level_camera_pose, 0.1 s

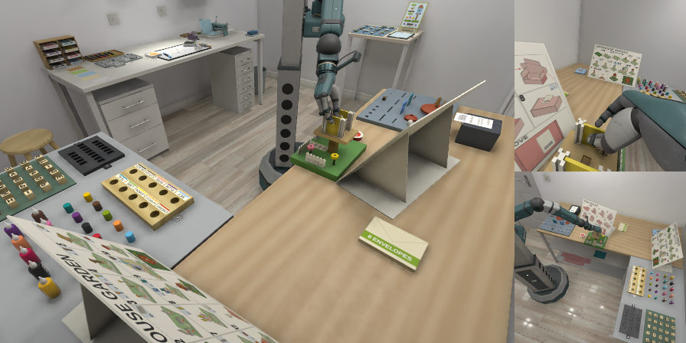R 228 394 763, 34 86 -37, -68 -5 -74, 7, tips 15 31 124, 15 62 125, 6 43 71. Base. Camera 1357, -1 62 79, 100 2 0
R557599441534586463432495426007t500500500i500500500m500500500 B500500500

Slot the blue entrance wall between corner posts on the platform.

R557597441534586463432495426007m500500502
